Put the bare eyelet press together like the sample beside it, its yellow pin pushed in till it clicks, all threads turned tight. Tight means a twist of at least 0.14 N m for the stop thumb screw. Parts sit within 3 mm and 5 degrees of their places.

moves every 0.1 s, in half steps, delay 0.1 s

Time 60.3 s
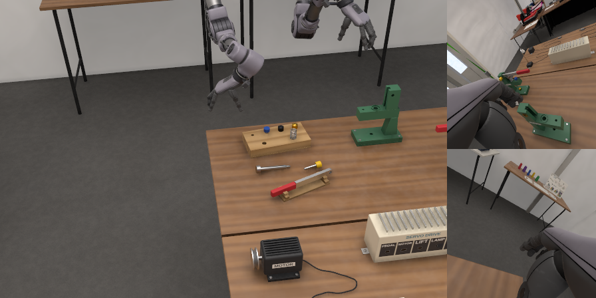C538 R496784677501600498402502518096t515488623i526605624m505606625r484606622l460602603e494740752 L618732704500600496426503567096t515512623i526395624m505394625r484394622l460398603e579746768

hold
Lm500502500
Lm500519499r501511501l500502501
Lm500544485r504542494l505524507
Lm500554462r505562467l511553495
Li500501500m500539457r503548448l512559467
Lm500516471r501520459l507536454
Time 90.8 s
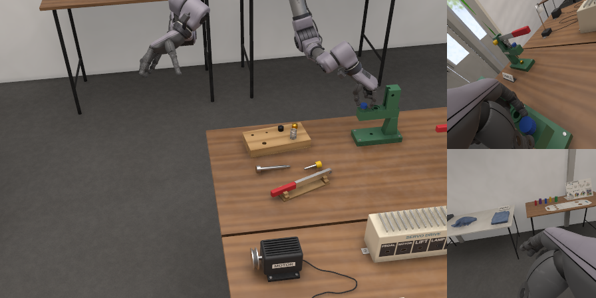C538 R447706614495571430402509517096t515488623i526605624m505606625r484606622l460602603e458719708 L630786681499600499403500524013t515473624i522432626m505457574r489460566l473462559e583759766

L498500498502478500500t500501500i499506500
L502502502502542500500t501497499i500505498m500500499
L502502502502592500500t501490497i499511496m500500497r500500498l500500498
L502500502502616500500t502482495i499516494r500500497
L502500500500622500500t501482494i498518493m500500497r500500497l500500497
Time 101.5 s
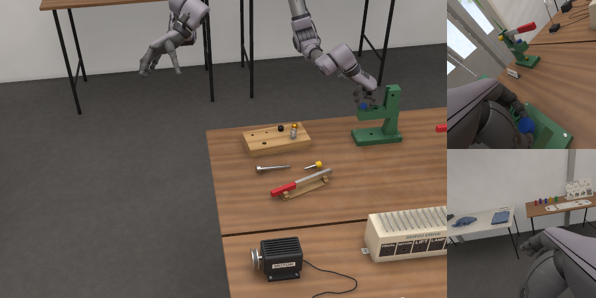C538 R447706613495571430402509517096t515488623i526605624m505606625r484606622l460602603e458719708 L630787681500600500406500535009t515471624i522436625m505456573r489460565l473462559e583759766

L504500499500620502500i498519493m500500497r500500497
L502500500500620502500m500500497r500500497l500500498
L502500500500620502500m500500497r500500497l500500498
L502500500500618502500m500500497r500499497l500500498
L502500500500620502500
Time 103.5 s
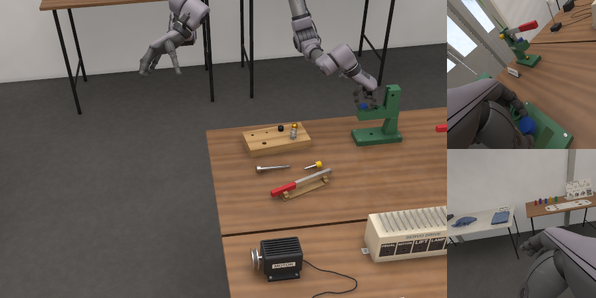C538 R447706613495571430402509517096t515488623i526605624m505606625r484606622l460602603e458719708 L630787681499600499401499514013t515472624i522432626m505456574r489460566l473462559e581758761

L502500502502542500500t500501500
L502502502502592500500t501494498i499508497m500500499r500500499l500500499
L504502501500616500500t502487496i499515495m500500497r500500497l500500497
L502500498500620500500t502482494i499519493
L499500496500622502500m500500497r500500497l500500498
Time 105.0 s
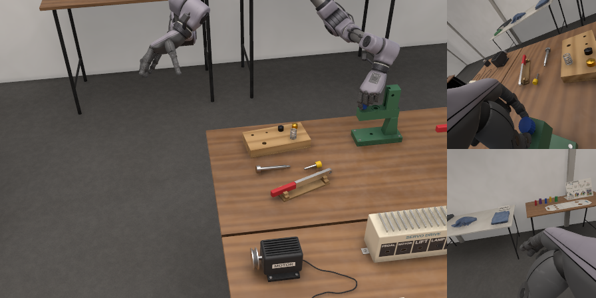C538 R447706613495571430402509517096t515488623i526605624m505606625r484606622l460602603e458719708 L630787679500600499559501581007t512469623i522436626m505456564r488459557l472461552e615744772

hold
L500500502500500500500
Lt506485496r500499499
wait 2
L500500502500500500500
hold
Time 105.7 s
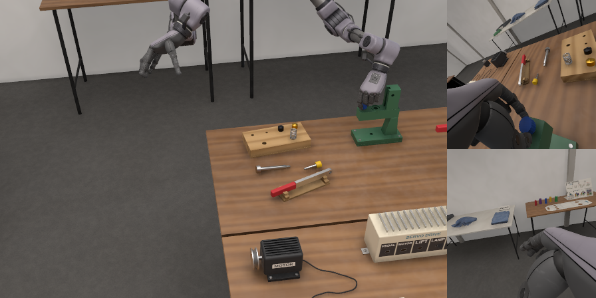C538 R447706613495571430402509517096t515488623i526605624m505606625r484606622l460602603e458719708 L630787679500600499560501580008t513469624i522436626m505455563r488457556l472460551e615744771

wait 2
Li498518493
Lt502493498i499509497
L499498504502492502500t500501500i500500501
L499500506502452502500i500499500
L501500506502408500500
L499502506500386500500t501501500i500500499
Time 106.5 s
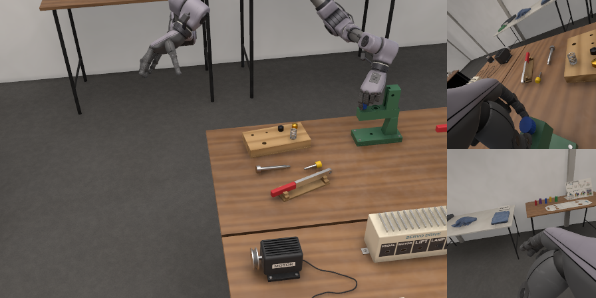C538 R448706613495571430402509517096t515488623i526605624m505606625r484606622l460602603e458719708 L630787680500600500548500588010t513470624i522434626m505455563r488457556l472460551e615745775

L499500504500380500500t500502500i500501499
L498498502500380498500t500506500i500497499m500500501r500501501l500500501
L498500502500380498500t501507500i501495499m500501505r500501505l500501504
L496498501500378498500m500501506r500501505l501502505
L496500501500376498500i500498501m500500506r500501505l501502506
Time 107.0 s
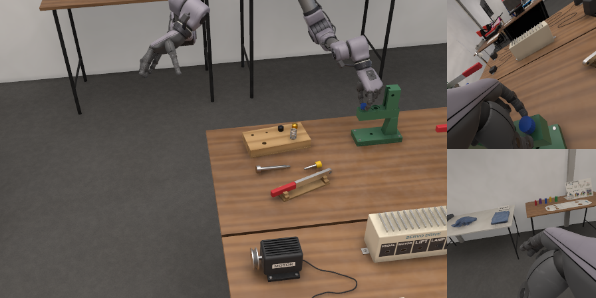C538 R447706614495571430402509517096t515488623i526605624m505606625r484606622l460602603e458719708 L630787681499600500447499585017t514475624i523430625m505456564r488458557l472460553e597758778

L494498499502378498500t501501501i500500501m500500506r500501505
L494498501502390498500t500499501m500500506r500501505l500500503
L496498499502426498500t500496501i499503500
Lt500494500i499506500
L500500502502494500500t500494500i499506500
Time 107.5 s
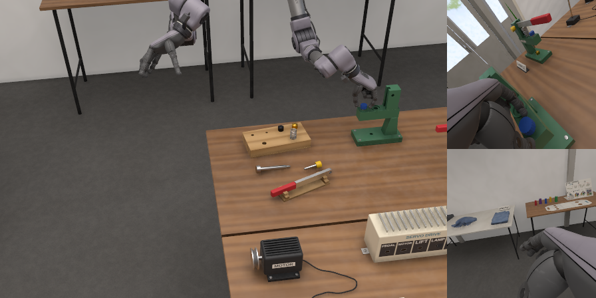C538 R447706613495571430402509517096t515488623i526605624m505606625r484606622l460602603e458719708 L629787681500600499400500505019t515477625i523429626m505456574r489460566l473462559e579757759

Lt500494500i499506500
Lt500495500i499506500
Lt501499499i500503499
L500500500500504500500t502486495i499515494m500500498r500500499l500500499
L500500500500522500500t503473489i498527487m500500497r500500497l500500497
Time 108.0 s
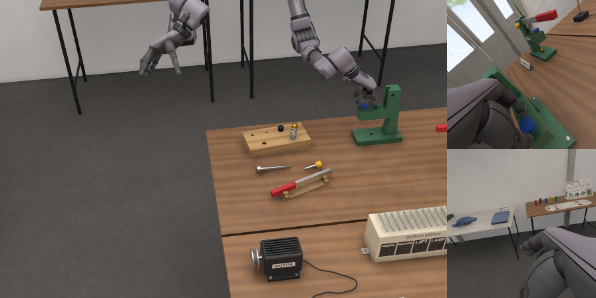C538 R447706613495571430402509517096t515488623i526605624m505606625r484606622l460602603e458719708 L629787681500600500400500502010t515471625i522435626m505456575r489460566l473462560e579756758

L500500500500544500500t504465484i497535482m500500497
L502498500500554500500m500500497r500500497l500500498
L502498500500558500500m500500497r500500497l500500498
L502498500500558500500t507468485m500500497l500500498
L502498502500558500500m500500497r500500497l500500498
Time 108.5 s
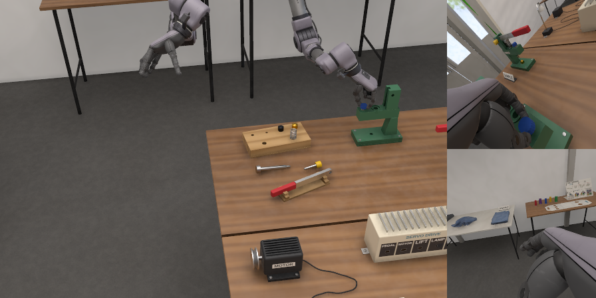C538 R447706613495571430402509517096t515488623i526605624m505606625r484606622l460602603e458719708 L630787681500600500407500537006t512468623i522437625m505456570r489459562l473462556e583759766

L502498500500558500500
L502498500500556500500m500500497r500499497l500499498
L500500500500488500500
L498500500m500500497r500499498l500499498
hold
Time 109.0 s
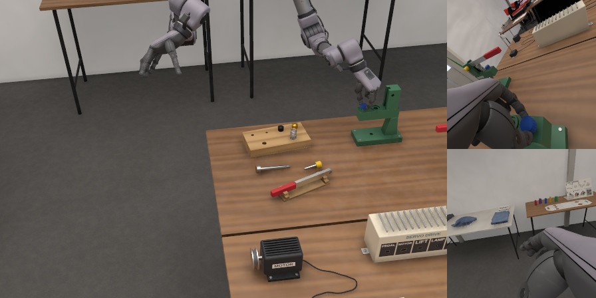C538 R448706614495571430402509517096t515488623i526605624m505606625r484606622l460602603e458719708 L631787681501600501425500566005t513467623i522437625m505456565r488459557l473461553e589760773

Lt510469486m500499498r500499499l500499498
hold
L496500499500502502500t510468485i497535481l500499499
L496500499500508502500
L496500499500514502500t511467484i497536480
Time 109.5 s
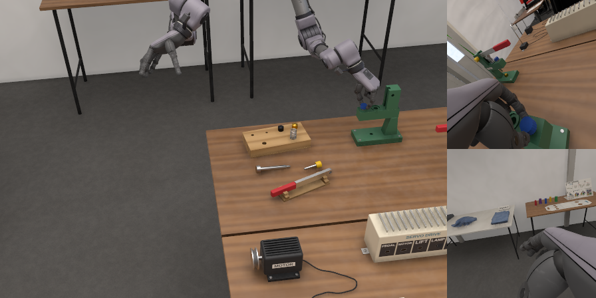C538 R448706614495571430402509517096t515488623i526605624m505606625r484606622l460602603e458719708 L630787681501600500420500560005t511467623i522437625m505455563r488457556l472460551e588760772

L494500499500516502500
L493500497498518502500
L492502497498518502500
L492502497500518502500
hold
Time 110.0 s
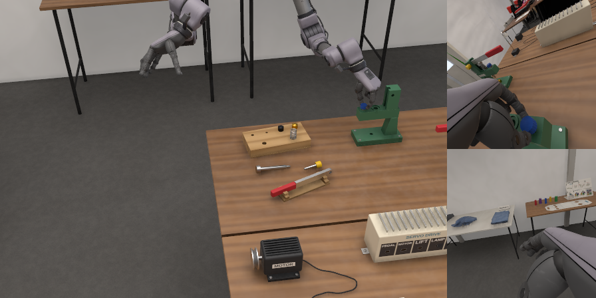C538 R448706614495571430402509517096t515488623i526605624m505606625r484606622l460602603e458719708 L631787681500600500429500571006t513467623i522437625m505455563r488457556l472460551e591760775

hold
L492502497498502502500
L492502497498508502500
L492502497500516502500
L492502497500518502500
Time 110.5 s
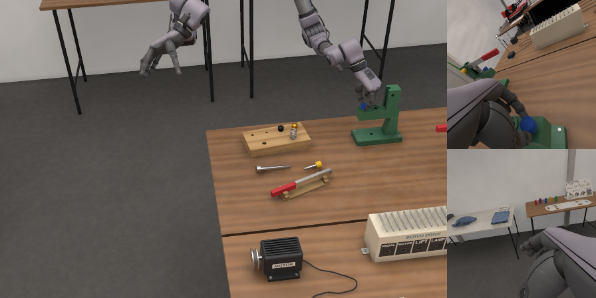C538 R448706614495571430402509517096t515488623i526605624m505606625r484606622l460602603e458719708 L631787681500600500434500575006t514467623i522437625m505455563r488457556l472460551e592759776

L492502497498518502500
L490502497498518502500
L489502495500518502500
L489502495500512502500
hold
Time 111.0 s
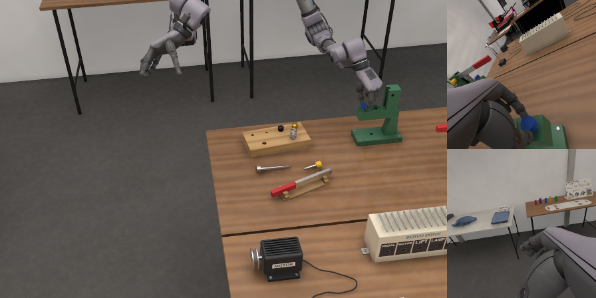C538 R448706614495571430402509517096t515488623i526605624m505606625r484606622l460602603e458719708 L631787681501600500446500584007t516468624i522437625m505455563r488457556l472460551e596758778

hold
L496502499500500500500
hold
hold
Lt504466484
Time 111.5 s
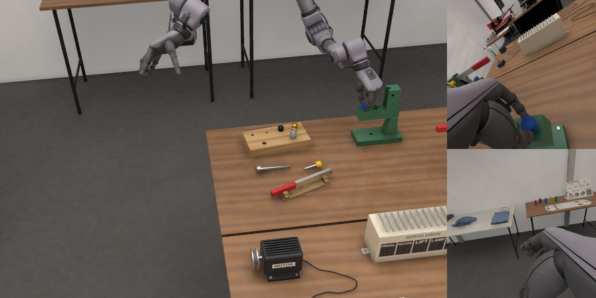C538 R447706614495571430402509517096t515488623i526605624m505606625r484606622l460602603e458719708 L631787681501600501446500584007t517468624i522437625m505455563r488457556l472460551e596758778

L498500500500500500500
hold
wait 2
L500500500500500500500
hold
Lt503466484
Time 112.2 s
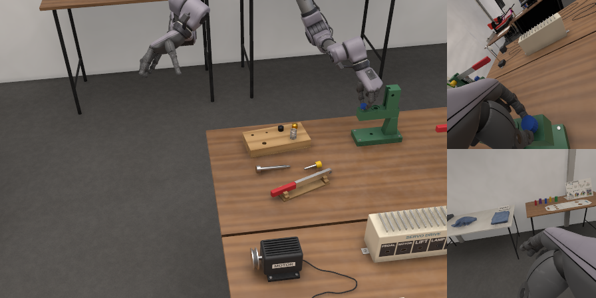C538 R447706614495571430402509517096t515488623i526605624m505606625r484606622l460602603e458719708 L631787681502600501446500584007t517468624i522437625m505455563r488457556l472460551e596758778

hold
L498500500t502472488i498530485
L494500499500504502500t501489497i499512496
L490502497499506504500t501500500i500499500
L490502497t501501500
Lt501501500
Li500501500
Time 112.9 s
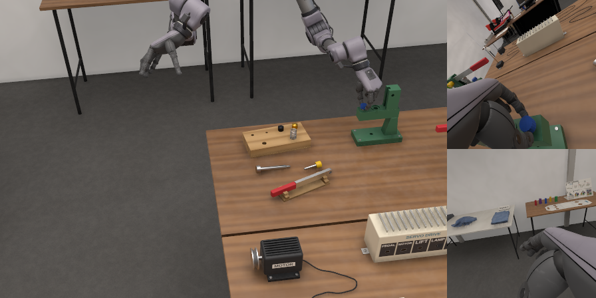C538 R448706614495571430402509517096t515488623i526605624m505606625r484606622l460602603e458719708 L630787681500600500448500585010t516470624i522433626m505455563r488457556l472460551e597758779

Lt501502500i500500499
L500500500t500507500i500496500m500501503r500501502l500501502
Lt499509500i501493499m500501507r500501505l500501504
Lt499506500m500502507r500502506l500501504
L500496500t499502500i500498500m500500506r500502506l500501505
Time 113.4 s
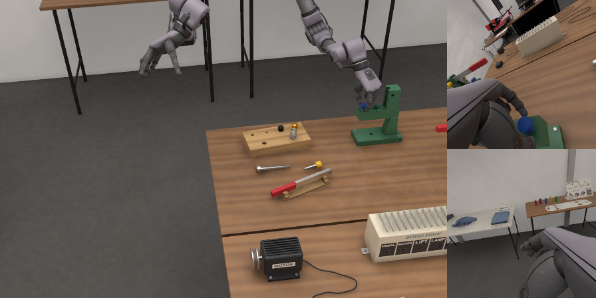C538 R447706613495571430402509517096t515488623i526605624m505606625r484606622l460602603e458719708 L630787681500600500448500585020t516478624i523428625m505456568r488459560l472461553e596758778

L500490500i500501500m500500504r500501505l500501504
L500480500m500500503l500501504
L500468500i500501500m500500502
L488464498497500507500
L463468495492500515500
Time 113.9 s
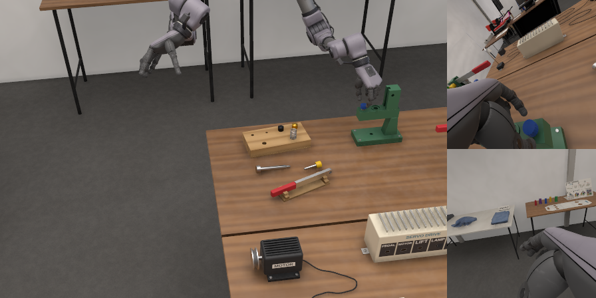C538 R447706613495571430402509517096t515488623i526605624m505606625r484606622l460602603e458719708 L629782681500600500448500585021t516479624i523428625m505457574r489460566l473462559e597758778

L432484494486500526500
L404504495479498537500
L391522499478498544500t499502500i500499500
L388536506478498546500
L391548514480498545500
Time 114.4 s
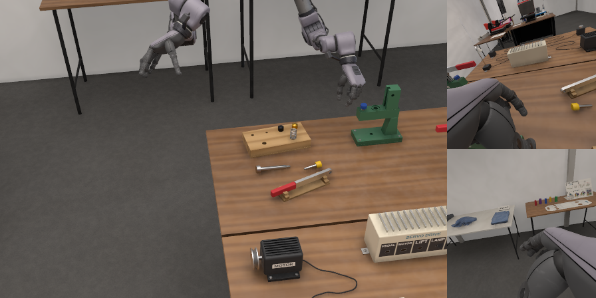C538 R447706614495571430402509517096t515488623i526605624m505606625r484606622l460602603e458719708 L607782679471594484447498585022t515479624i523428625m505457574r489460566l473462559e593761783

L399562527484496543500
L404574534485494538500
L411576539485494536500
L413572541487494534500
L423558539488494530500
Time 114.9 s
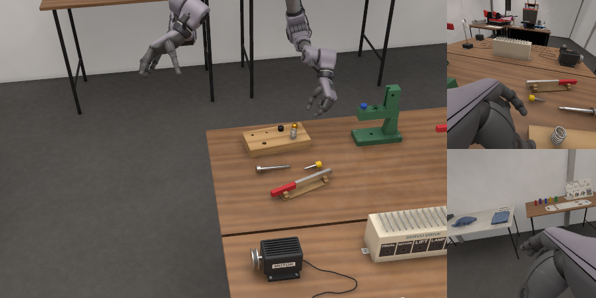C538 R447706613495571430402509517096t515488623i526605624m505606625r484606622l460602603e458719708 L579798686441575469445491583023t515480624i523427625m505457574r489460566l473462559e577767800

L437540529492494525500
L454526521495494519500
L471516512497496510500
hold
hold
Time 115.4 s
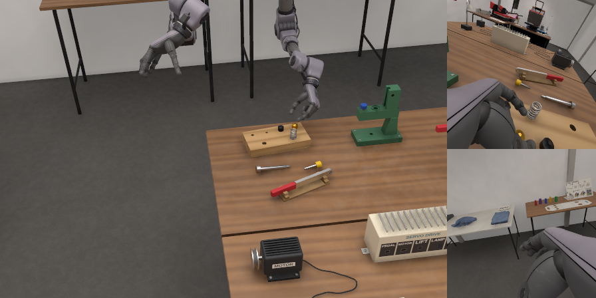C538 R447706614495571430402509517096t515488623i526605624m505606625r484606622l460602603e458719708 L566806692431562462443486581023t515480624i523427625m505457574r489460566l473462559e565767810

hold
hold
L500508500
L500518500498500500500
L500524500
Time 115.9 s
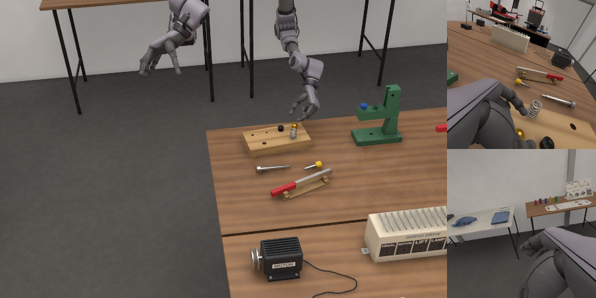C538 R447706613495571430402509517096t515488623i526605624m505606625r484606622l460602603e458719708 L566807692431562462443486581023t515480624i523427625m505457574r489460566l473462559e565767810

L502528500t500499500i500501500
L502530498t500495500i499504500
L500530500
L500526500t500496500i499504500
L500522502t500497500i499504500
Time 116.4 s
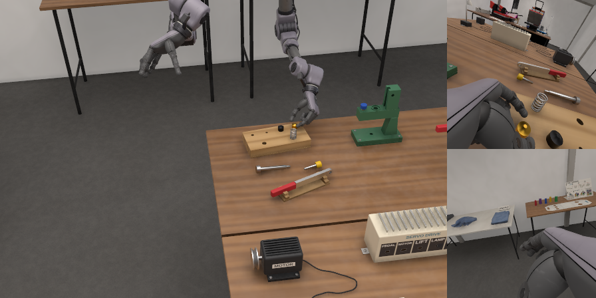C538 R447706613495571430402509517096t515488623i526605624m505606625r484606622l460602603e458719708 L566815692431562462443487581017t515476624i522431625m505457574r489460566l473462559e565767809

L500514500t500497500
L500508500t500497500i499504500
Lt500496500i499504500
L500502500t500496500i499504500
Lt500496500i500499500
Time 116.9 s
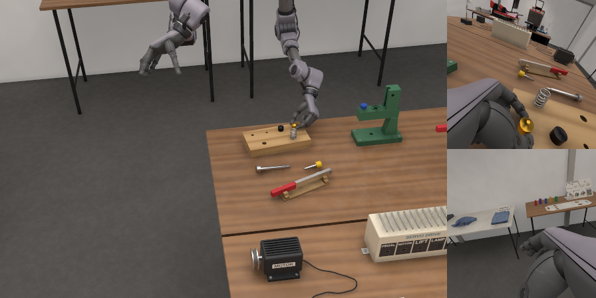C538 R447706613495571430402509517096t515488623i526605624m505606625r484606622l460602603e458719708 L566817692431562462443487581010t515472624i522436626m505457574r489460566l473462559e565768808

Li500504499
Lt501489497i499512496m500500498r500500498l500500498
L500494500t502482494i499520493m500500497r500500497
L500486500t502480493i498521492m500500497r500500497l500500497
L502474500t503483494i499518493m500500497r500500497
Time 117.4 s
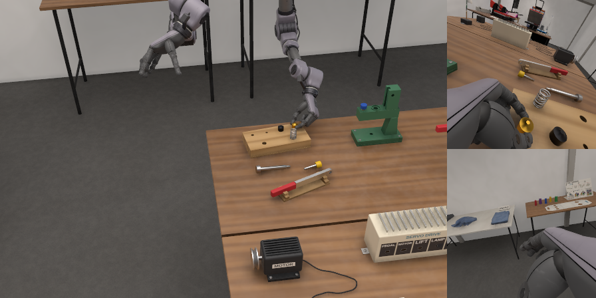C538 R447706613495571430402509517096t515488623i526605624m505606625r484606622l460602603e458719708 L566817692431562462443487581007t514469624i522437625m505457572r489460563l473462558e565768808

L508466501502496500500t503490497i499512496m500500497r500500497l500500498
L531472502506486501500t504492498i499510497m500500497r500500497l500500498
L553482503508474501500t504489497i499512496m500500497r500499497l500500498
L567486503508466501500t504486496i499514495m500500497r500499497l500499498
L571488504508462501500t503484496i499516495m500500497l500499498
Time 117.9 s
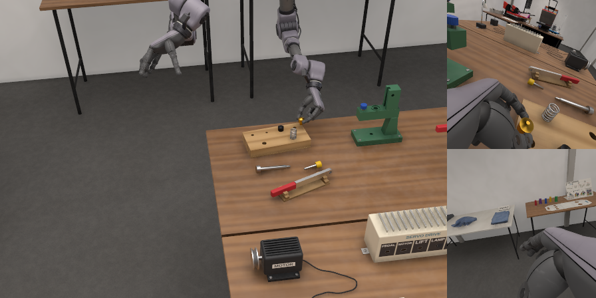C538 R447706614495571430402509517096t515488623i526605624m505606625r484606622l460602603e458719708 L574810692436563456433483573008t514470624i522437625m505456567r488459558l473462554e567767810

L576488505506460499500t503482495i498518494m500500497r500499498l500499498
L576488505504460499500t504480494i499520493m500499498l500499498
L576492507504458497500t504479493i498520492r500499499
L576498509502458498500t505479493m500499499r500499499l500499499
L576506511501458496500
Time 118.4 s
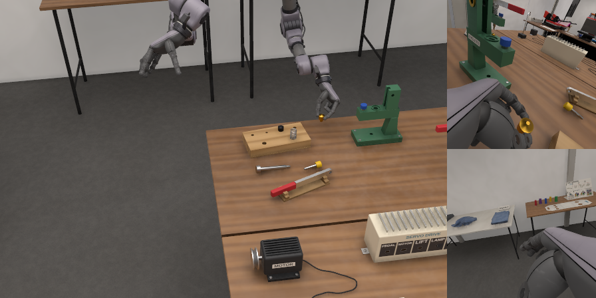C538 R447706613495571430402509517096t515488623i526605624m505606625r484606622l460602603e458719708 L595808693456566439412480543008t513470624i522438626m505456563r488458556l472460551e571766812

L577512513501458496500
L577516513501458496500
L577520515499458496500
L577522517498456498500
L579524517497454496500
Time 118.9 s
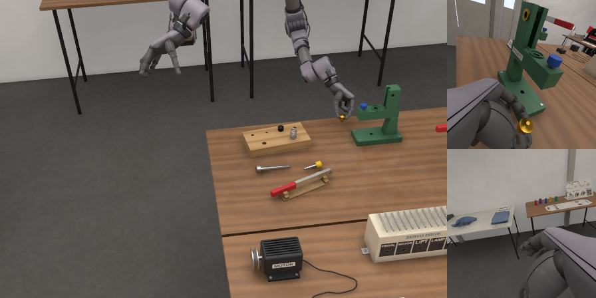C538 R447706613495571430402509517096t515488623i526605624m505606625r484606622l460602603e458719708 L616812697482567428402483508008t513469624i522438626m505455563r488457555l472460551e577766811

L579520515495456495500
L576516507491458493500
L565512487491466495500
L549510463493478497500
L529504449497488496500
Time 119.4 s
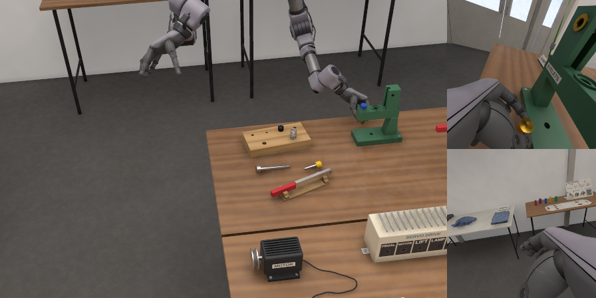C538 R447706614495571430402509517096t515488623i526605624m505606625r484606622l460602603e458719708 L636816697511563423404486474008t513469624i522438626m505455563r488457555l472460551e582765804

L515502449
L508502454
L507502463t506481494i498519493
L504500473t506479493i498521491
L503500481t506479493
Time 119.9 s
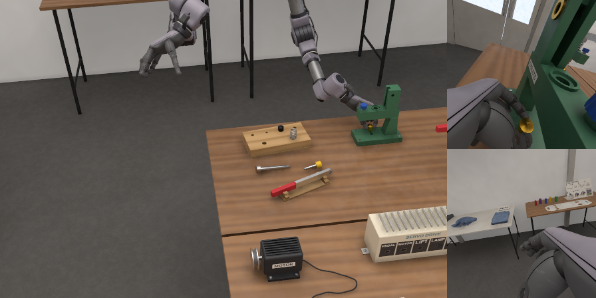C538 R447706613495571430402509517096t515488623i526605624m505606625r484606622l460602603e458719708 L640817685515562423405487471008t514470624i522438626m505455563r488457555l472460551e582765789

hold
hold
hold
L500500500
L504500497500500502500
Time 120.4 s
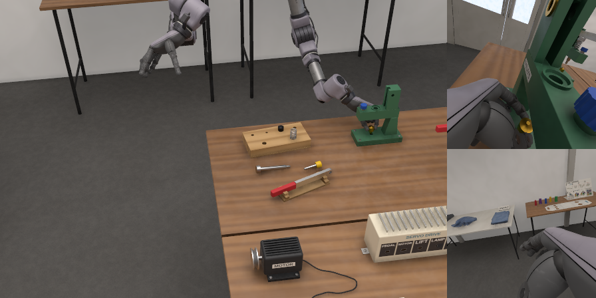C538 R447706614495571430402509517096t515488623i526605624m505606625r484606622l460602603e458719708 L641817683515562423405487471008t514470624i522438625m505455563r488457555l472460551e582765786

L506502497501500504500
hold
L502504500
L500506500
L500506500
